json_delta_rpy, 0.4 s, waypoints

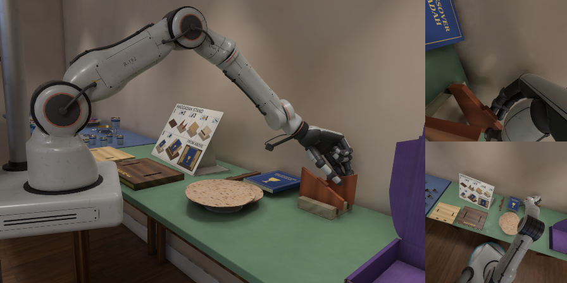R 878 8 105, 27 -65 -71, 92 38 0, 25, tips 22 44 176, 33 90 178, 9 92 177, -14 57 92, -30 56 83. Base. Camera 148 -792 419, 33 92 -20, 94 -33 4

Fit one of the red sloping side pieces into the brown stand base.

{"arm": {"position": {"x": 0.0, "y": -0.5, "z": -14.9}, "rotation": {"roll": 0.5, "pitch": 0.4, "yaw": 0.1}, "grip": 0.22, "thumb": {"thumb_x": -0.7, "thumb_y": -3.8, "thumb_z": 0.9}, "index": {"index_x": 0.1, "index_y": 2.1, "index_z": 0.1}, "middle": {"middle_x": -0.2, "middle_y": -0.2, "middle_z": 0.8}, "ring": {"ring_x": 0.0, "ring_y": 0.3, "ring_z": 1.9}, "little": {"little_x": -0.3, "little_y": 0.1, "little_z": 0.9}}, "base": {"forward": 0.3, "left": -0.6, "turn_left": 0.0}}
